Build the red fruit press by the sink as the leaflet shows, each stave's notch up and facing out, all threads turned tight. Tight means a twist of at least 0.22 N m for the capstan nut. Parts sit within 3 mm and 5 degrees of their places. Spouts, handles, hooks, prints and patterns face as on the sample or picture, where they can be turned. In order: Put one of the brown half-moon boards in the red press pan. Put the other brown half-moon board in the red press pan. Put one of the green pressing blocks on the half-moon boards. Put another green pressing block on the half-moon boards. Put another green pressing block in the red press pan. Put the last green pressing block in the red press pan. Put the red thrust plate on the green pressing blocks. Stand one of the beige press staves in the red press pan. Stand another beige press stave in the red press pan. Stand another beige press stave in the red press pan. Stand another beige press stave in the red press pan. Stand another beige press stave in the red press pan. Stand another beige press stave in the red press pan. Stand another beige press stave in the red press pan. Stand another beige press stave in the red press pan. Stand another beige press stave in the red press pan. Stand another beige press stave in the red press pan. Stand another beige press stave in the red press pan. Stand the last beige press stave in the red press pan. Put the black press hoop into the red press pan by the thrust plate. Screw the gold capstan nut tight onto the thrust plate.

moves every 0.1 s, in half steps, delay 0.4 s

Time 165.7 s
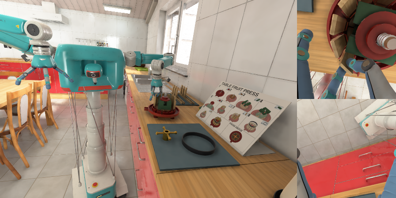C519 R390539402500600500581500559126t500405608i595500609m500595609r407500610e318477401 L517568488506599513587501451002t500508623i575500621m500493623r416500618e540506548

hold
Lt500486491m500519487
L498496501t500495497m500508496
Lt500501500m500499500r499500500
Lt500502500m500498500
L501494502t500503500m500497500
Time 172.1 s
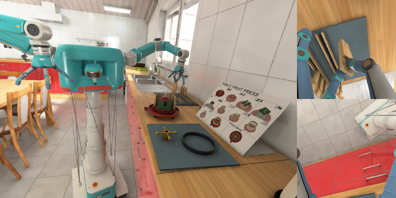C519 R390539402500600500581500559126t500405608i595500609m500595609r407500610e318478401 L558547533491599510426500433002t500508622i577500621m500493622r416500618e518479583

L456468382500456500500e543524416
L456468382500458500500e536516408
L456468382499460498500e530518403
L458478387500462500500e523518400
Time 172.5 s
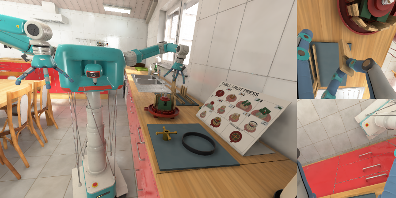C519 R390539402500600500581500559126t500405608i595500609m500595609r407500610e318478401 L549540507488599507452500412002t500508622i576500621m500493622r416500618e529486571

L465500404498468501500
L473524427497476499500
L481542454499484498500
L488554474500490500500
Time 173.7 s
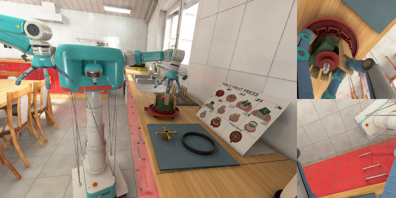C519 R390539401500600500581500559126t500405608i595500609m500595609r407500610e318477401 L532552463486599500501500400002t500508622i576500621m500493622r416500618e540500535

hold
hold
hold
L499498503498498501500
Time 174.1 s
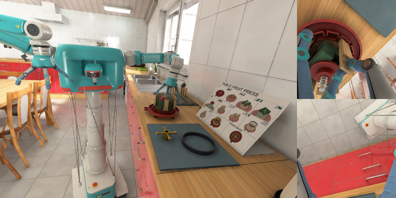C519 R390539401500600500581500559126t500405608i595500609m500595609r407500610e318477401 L532561463486599500501500400002t500508622i576500621m500493622r416500618e541503535

L499502503496498501500
L500506504
L499508503
L498510501
L498510501
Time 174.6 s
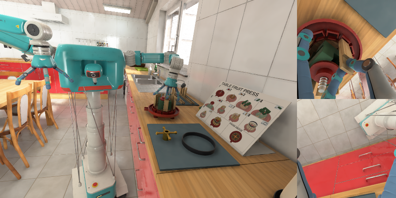C519 R390539401500600500581500559126t500405608i595500609m500595609r407500610e318477401 L532561463486599499502500400002t500508622i576500621m500493622r416500618e541503536

L499508503
L499508503
L499510503
L500510500
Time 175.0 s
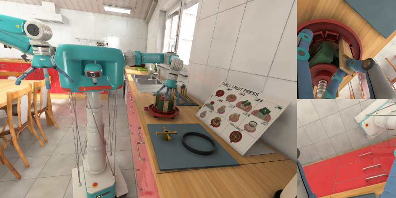C519 R390539401500600500581500559126t500405608i595500609m500595609r407500610e318477401 L532564463485599498502498400002t500508622i576500621m500493622r416500618e541504536

L500508500
hold
L499500503
hold
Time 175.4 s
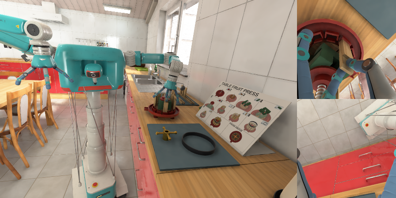C519 R390539402500600500581500559126t500405608i595500609m500595609r407500610e318477401 L532566463485599498502499400002t500508622i576500621m500493622r416500618e541505536

hold
Lt500487492m500518488
L500496500t500495497m500507496
Lt500501500m500499500
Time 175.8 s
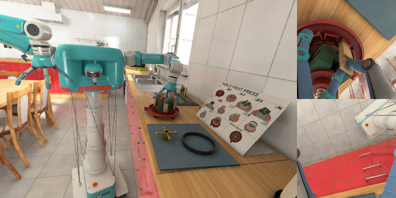C519 R390539402500600500581500559126t500405608i595500609m500595609r407500610e318477401 L532568463485599498502498400002t500508622i576500621m500493622r416500618e541506536

Lt500502500m500498500
L499494503t500503500m500497500
L499490503t500504500m500496500
L498470501t500510500i509500496m500490500r495500496
L499450503t500508500i512500494r492500494
L505436513499496498500i514500492r494500495
L513434529499488498500t500502500i511500492r495500496
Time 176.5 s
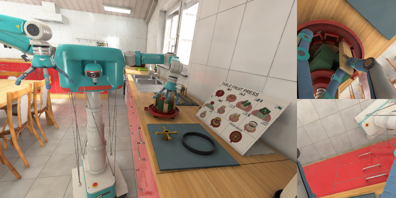C519 R390539401500600500581500559126t500405608i595500609m500595609r407500610e318477401 L532567463485599498502499400007t500511623i576500621m500490623r416500618e541506536

L530452559500478496500i509500493m500498500r492500493
L546478590502470495500i507500495
L555496608502464495500
L559502614502458493500i502500498
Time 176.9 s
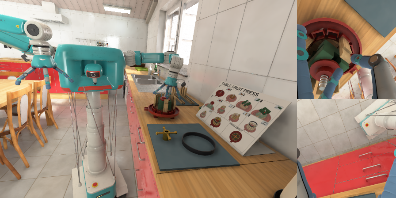C519 R390539401500600500581500559126t500405608i595500609m500595609r407500610e318477401 L533559464486599498503498400025t500520623i586500616m500482623r412500615e541502538

L561504618504454492500
L560504616504452492500i502500498
L560504616504450492500i502500498r498500498
L560504616506450493500i502500498
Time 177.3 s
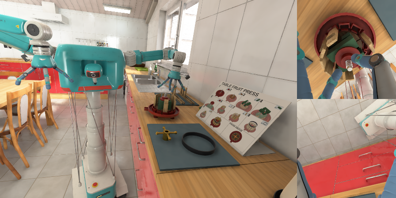C519 R390539402500600500581500559126t500405608i595500609m500595609r407500610e318477401 L542553480490599496523499403027t500520623i596500609m500480623r408500612e538495554

L561504618506448493500i502500498
L559504614506448493500r495500496
L560504616509446495500i502500498e474486529
L560506616509448495500
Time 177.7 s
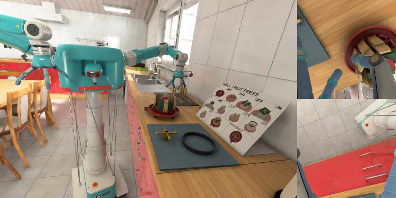C519 R390539402500600500581500559126t500405608i595500609m500595609r407500610e318477401 L555554505496600496556499417027t500520623i594500611m500480623r408500612e529486573

L562506616509450495500
L560504616509450497500i502500498
L560502616510450498500
L559504614508454499500i502500498
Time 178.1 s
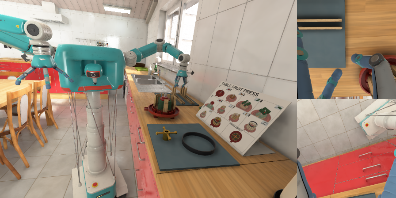C519 R390539402500600500581500559126t500405608i595500609m500595609r407500610e318477401 L569556530501600501583499445027t500520623i593500612m500480623r406500611e521480581

L561506614508458499500i502500498
L560506610508460499500
L548518589506468500500i503500497
L534532564504476499500
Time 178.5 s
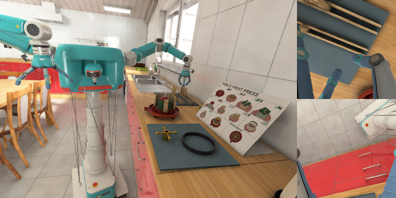C519 R390539402500600500581500559126t500405608i595500609m500595609r407500610e318477401 L582557555502600508598500480027t500520623i591500613m500480623r404500609e520480582

L520538535504486499500
L508536516
L502522506
hold
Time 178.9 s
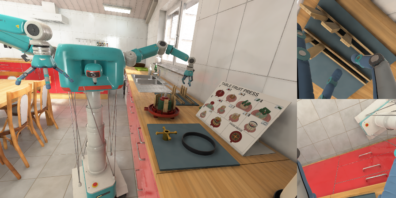C519 R390539402500600500581500559126t500405608i595500609m500595609r407500610e318477401 L594560577498599512600501508027t500520623i590500614m500480623r404500609e526486577

hold
L498498501500498500500
hold
hold
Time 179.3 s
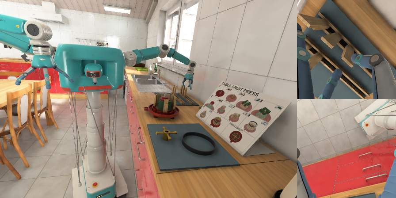C519 R390539402500600500581500559126t500405608i595500609m500595609r407500610e318477401 L597568582498599514599500515027t500520623i590500614m500480623r404500609e529491574

hold
hold
L499498498
hold
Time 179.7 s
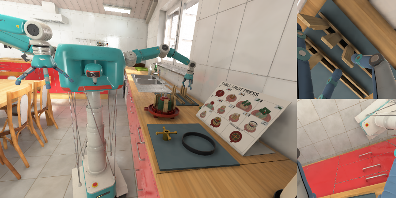C519 R390539402500600500581500559126t500405608i595500609m500595609r407500610e318477401 L597568582498599514599500516027t500520623i590500614m500480623r404500609e529491574

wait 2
L499508503t500496500i506500494m500504500
L499518503
L498522501t500496500
L500520500t500496500m500504500
L500514500t500496500m500504500
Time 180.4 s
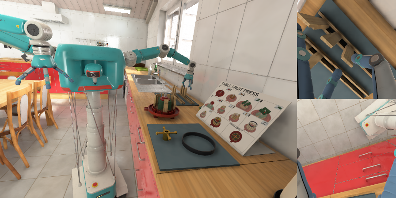C519 R390539402500600500581500559126t500405608i595500609m500595609r407500610e318477401 L597568582498599514599500516027t500520623i590500614m500480623r404500609e529491574

L499508503t500496500m500504500
Lt500496500m500504500
Lt500496500m500504500
L500498500t500496500m500504500
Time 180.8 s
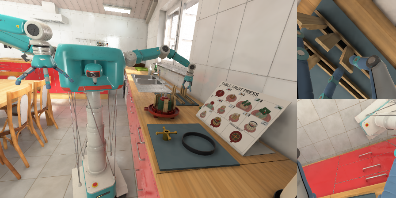C519 R390539402500600500581500559126t500405608i595500609m500595609r407500610e318477401 L597573582498599514599500516017t500515623i592500612m500484623r404500609e530493574

Lt500496500m500504500
Lt500496500m500505500
L500494500t500497498m500505497
L500474500t500491494i502500499m500514491r502500502
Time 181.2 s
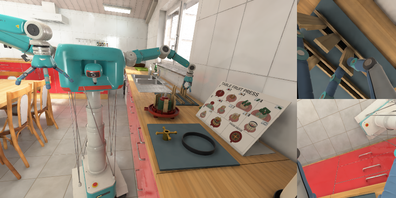C519 R390539402500600500581500559126t500405608i595500609m500595609r407500610e318477401 L597574582498599514599500516008t500510623i592500612m500489623r404500609e531494573

L497450499t500485490i499500501m500522484r505500504
L490430491t500485489i496500503m500522484r507500506
L478424476t500485490i494500504m500522485
L455432448500502500500i494500504r505500504
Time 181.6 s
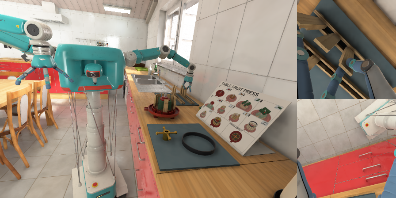C519 R390539402500600500581500559126t500405608i595500609m500595609r407500610e318477401 L597573582498599514599500516005t500508623i592500612m500490623r404500609e531494573

L435448422i494500504r505500503e454454536
L425456406500504500500i494500504r504500503
L420460399498504501500
L418462398498504501500i495500503r504500502
